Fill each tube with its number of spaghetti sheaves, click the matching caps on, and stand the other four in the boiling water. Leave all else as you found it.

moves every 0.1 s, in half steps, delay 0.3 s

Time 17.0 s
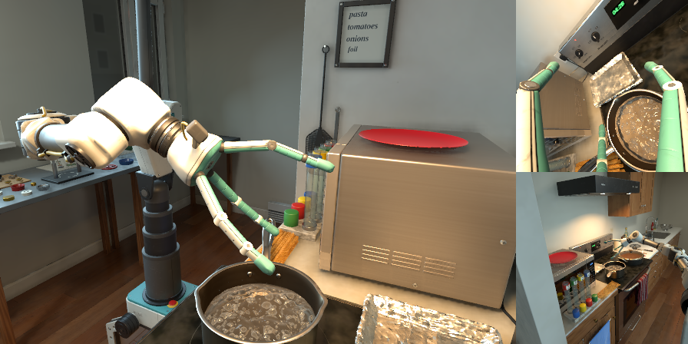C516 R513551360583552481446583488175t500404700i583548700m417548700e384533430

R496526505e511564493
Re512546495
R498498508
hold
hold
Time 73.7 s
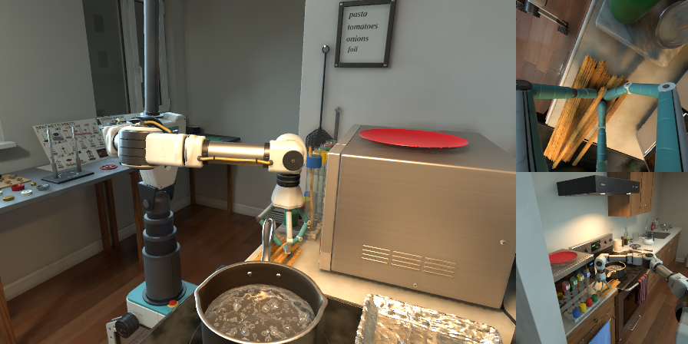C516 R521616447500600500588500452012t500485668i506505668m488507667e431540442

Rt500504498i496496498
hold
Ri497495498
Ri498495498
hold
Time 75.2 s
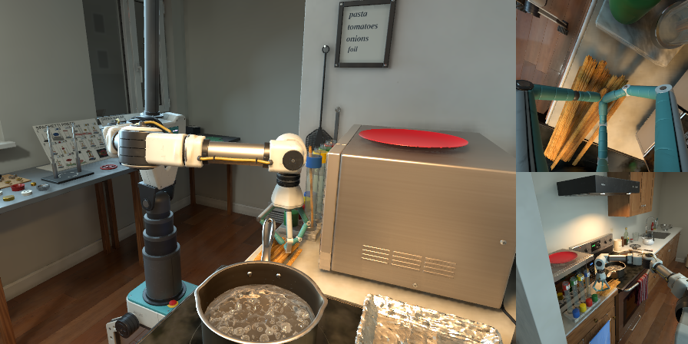C516 R521616447500600500588500452003t500491662i503506667m494506666e431540442

hold
Rm500498498
Ri501497498m500498499
R499498502t500499501i505499499m497500500
Rt500496501i510502500m494502501
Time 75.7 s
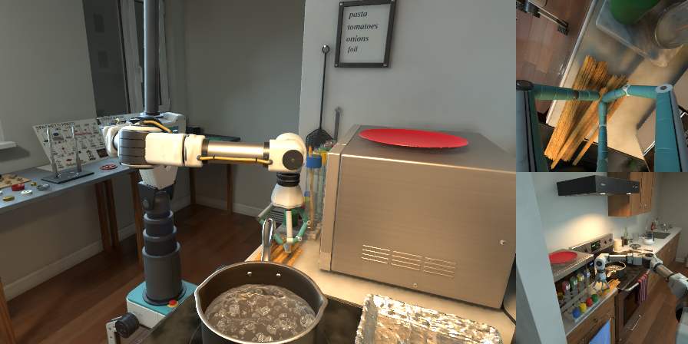C516 R521615447500600500588500452005t500489665i503505667m492506666e431540442

R501496503t500496501i510503501m493503501
R501498503t500496501i508503502m496502501
Rt500498501i503501501
R499498502
Rt500501500
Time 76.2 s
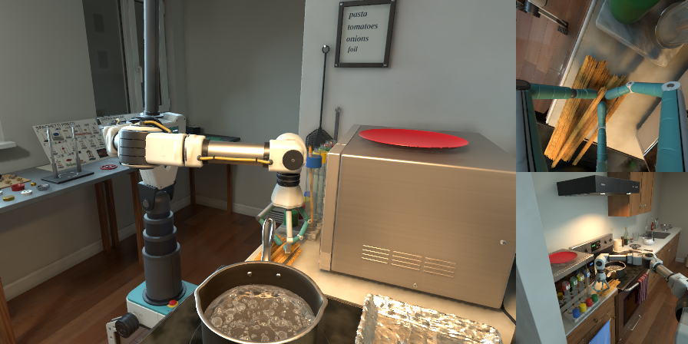C516 R521616447500600500588500452019t500484667i513508667m486508667e432540442

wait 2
R499498504t500505500i495498500m504498500
hold
Rt500505500i496498500m504498500
Rt500500499i496497500m504498501
Rt500499499m499500500
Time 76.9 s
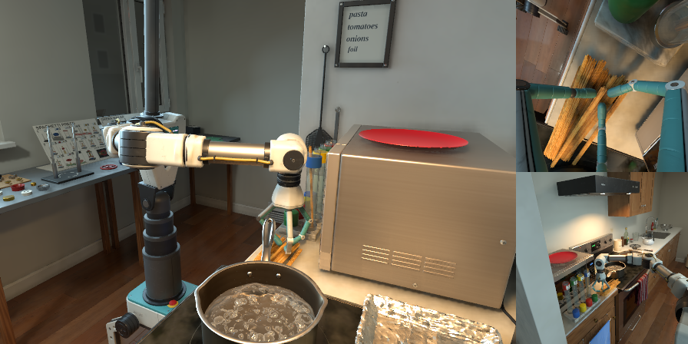C516 R521616447500600500588500452016t500486668i513507668m488507667e432540442

Ri496496500
Ri495496500
hold
Ri495496499
Rt500503498i498498497m503498498
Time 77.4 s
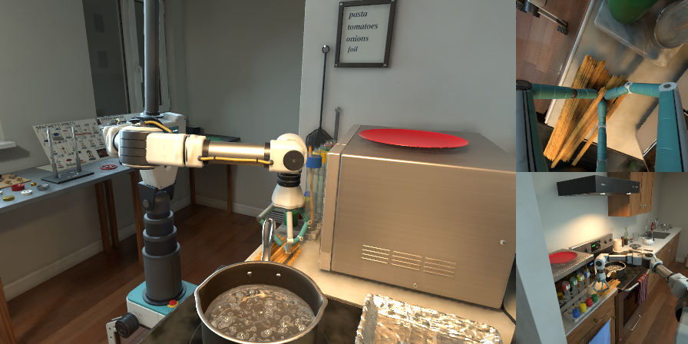C516 R521616447500600500588500452012t500485668i508505668m489507667e432540442

Rt500505497i497497496m505497497
hold
Ri497496497m502499499
hold
hold
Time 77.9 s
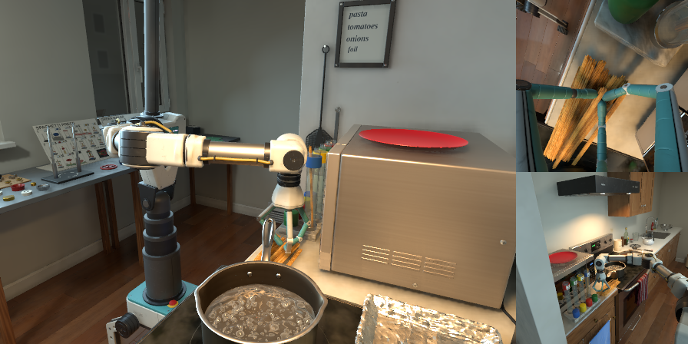C516 R521616447500600500588500452007t500486667i504505667m492505665e432540442

Rt500507497i493494495m505496498
Rt500512493i488491491m510494494
Rt500513493i487490490m512493493
Rt500512494m512492492
Rt500508497i489489491m511492492
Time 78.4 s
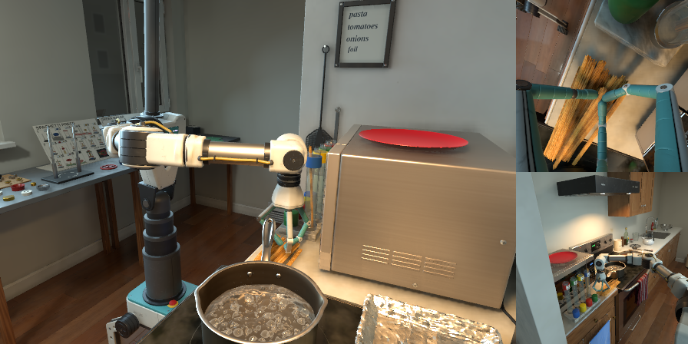C516 R521616447500600500588500452005t500487666i503505666m493505665e432540442

Rt500509496i488489490m512492491
Rm512491491
hold
hold
hold
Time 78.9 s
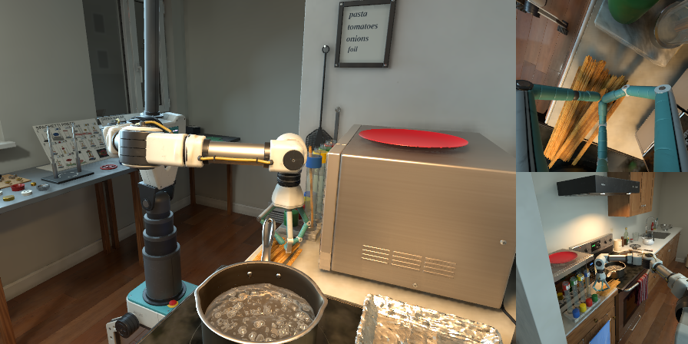C516 R521616447500600500588500452003t500491663i502505667m493506666e432540442

R499494502
R499490502
R499484502
R499472504
R499464504
R499468504
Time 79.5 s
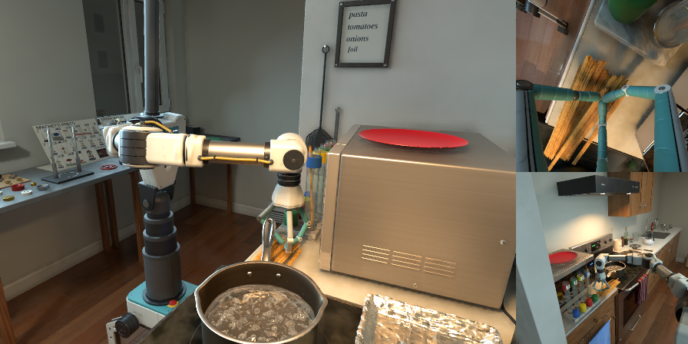C516 R521615447500600500588500452003t500491663i501505667m493506667e432540442

hold
hold
hold
hold
R497478503
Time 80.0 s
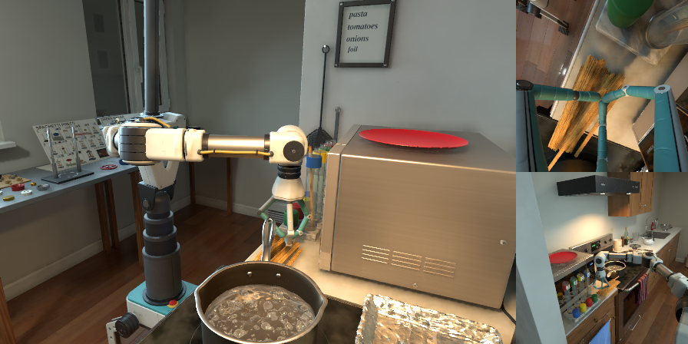C516 R521610447500600500588500452003t500491662i501505667m493506667e432538442

R496458505501502498500
R491434514506504495500e484474497
R483418526509506490500
R473408546519508481500
R464400562525510472500
R462388568534514465500
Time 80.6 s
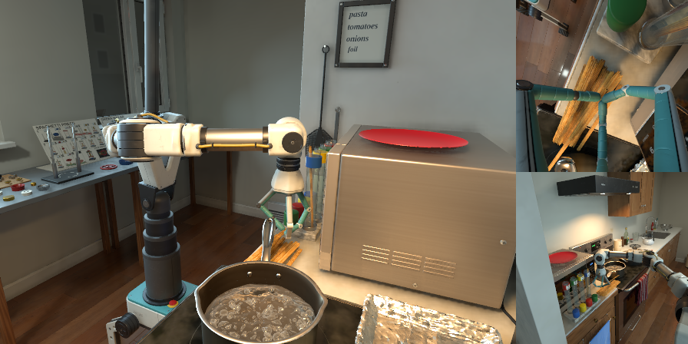C516 R520602449502600502587499451003t500491662i501505667m493506667e429534442

R467376567539516462500
R477362554542516459500
R487352542543516457500e412508475
R494346525543516455500e419510479
R502344513543516455500e429508484
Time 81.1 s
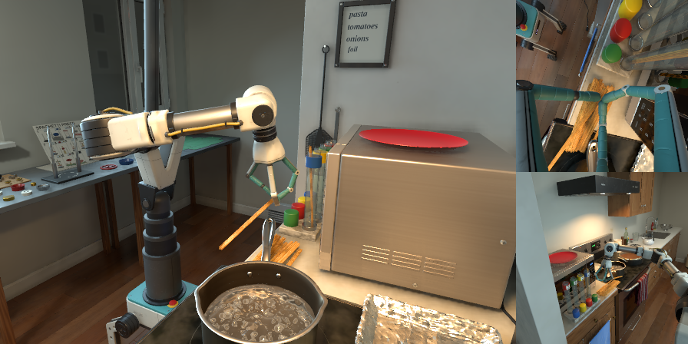C516 R516579462526594522581491442003t500491662i501505667m493506667e411533434

R509344505543518455500
R516346501543518455500
R521348500543518455500
R527350502543516455500
R532350506543516455500
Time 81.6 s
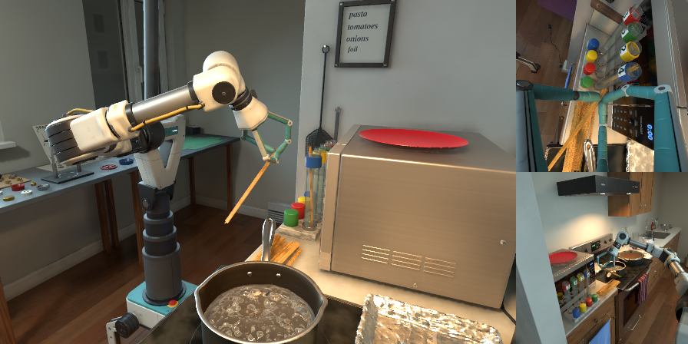C516 R518547466557571542569487429003t500491662i501505667m493506667e397534431

R536352513542518454500e487516496
R538356525541518454500e490512497
R543362536541518456500
R548374547540516458500
R552392554537514461500
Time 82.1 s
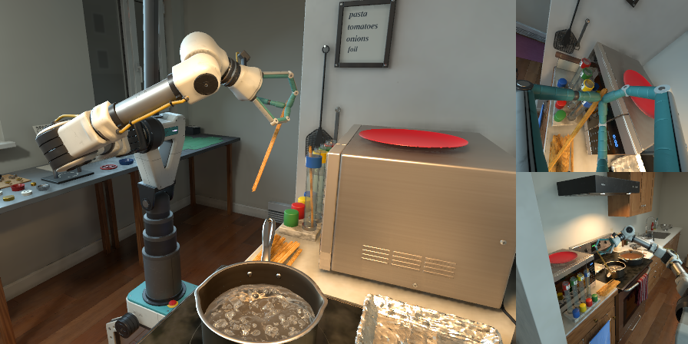C516 R526514468579535550556491418003t500491662i501505667m493506667e394537430

R550418549529512469500
R541442542520508477500
R525466527510506487500
hold
hold
